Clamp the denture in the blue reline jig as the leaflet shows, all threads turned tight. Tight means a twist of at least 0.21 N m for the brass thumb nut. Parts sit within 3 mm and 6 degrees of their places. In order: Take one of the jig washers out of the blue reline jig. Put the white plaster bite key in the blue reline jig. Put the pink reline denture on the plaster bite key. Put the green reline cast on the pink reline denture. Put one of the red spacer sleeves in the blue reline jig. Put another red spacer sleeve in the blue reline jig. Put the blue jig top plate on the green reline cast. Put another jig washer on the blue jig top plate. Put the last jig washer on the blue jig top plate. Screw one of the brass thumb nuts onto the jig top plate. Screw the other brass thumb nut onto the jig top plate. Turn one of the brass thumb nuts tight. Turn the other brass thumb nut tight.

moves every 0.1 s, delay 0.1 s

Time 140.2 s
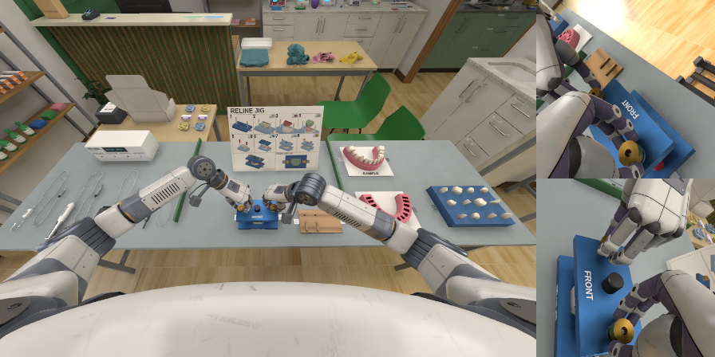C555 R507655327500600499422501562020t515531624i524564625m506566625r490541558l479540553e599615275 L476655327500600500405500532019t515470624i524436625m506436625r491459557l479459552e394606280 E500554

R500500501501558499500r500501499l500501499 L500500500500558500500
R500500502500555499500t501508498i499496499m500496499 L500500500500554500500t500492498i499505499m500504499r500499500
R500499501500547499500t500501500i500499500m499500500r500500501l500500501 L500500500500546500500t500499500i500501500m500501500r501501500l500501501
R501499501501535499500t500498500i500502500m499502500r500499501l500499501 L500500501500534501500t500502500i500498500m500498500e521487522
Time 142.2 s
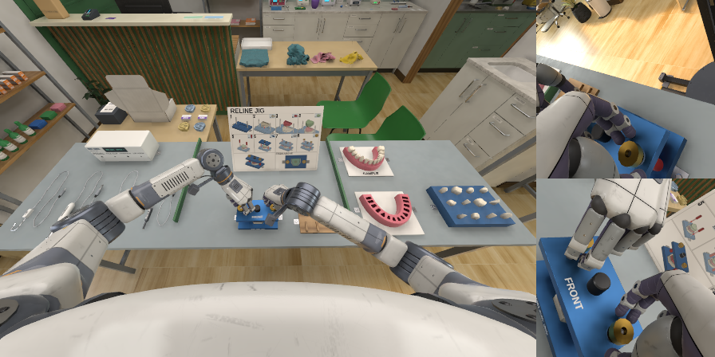C555 R507655327501600500431501573035t515521624i524571625m506572625r490540566l478539559e593621269 L475655327499600500411499546035t515478624i524428625m506428626r490460566l479461560e399602289 E500554

R501500501499444501500 L500500499501444499500
R501499501499445501500 L501500499501445499500e488518457
R500499501499446501500 L501500499501446500500e505533453
R500499501499445501500 L500500499500445500500e517537455
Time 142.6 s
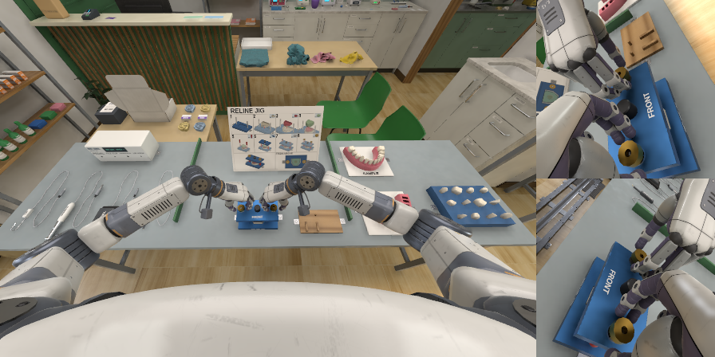C555 R507655327502600500401502511035t515521624i524571625m506572625r490540566l478539559e600607284 L476655327500600500403500477035t515478624i524428625m506428626r490460566l479461560e389605273 E500554

R499499501499443501500 L501500500501444500500
R499500501499442501500 L501500501501442501500
R499500500499442500500t500502500i500498500m500498500 L500500501501442501500t500498500i500503500m500503500
R500500500499448500500t500505500i500495500m500496500 L500499500501447501500t500496500i500505500m500506500
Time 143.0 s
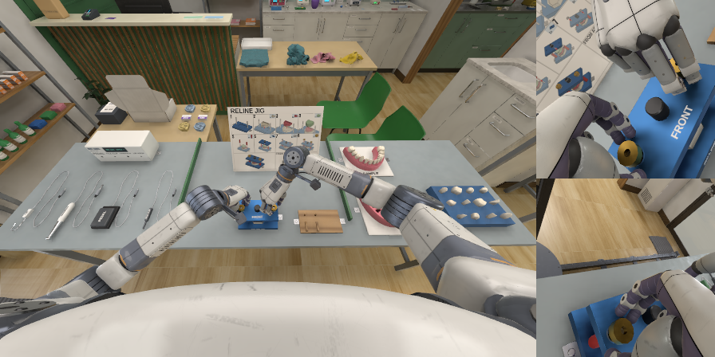C555 R507655327500600500431500428035t515522624i524571625m506572625r490540566l478539559e588601298 L476655327500600499458499409035t515478624i524428625m506428626r490460566l479461560e399621256 E500554

R500499500499457499500m500496500 L500499500501456501500t500496500i500505500
R500500500500469499500t500504500i500495500m500496500 L501499500500469501500t500496500i500505500m500506500
R499500500500482499500t500504500i500495500m500496500 L501500499500482501500t500496500i500505500m500506500
R500500500500495500500t500504500i500495500m500496500 L500501500500494501500i500506500m500506500
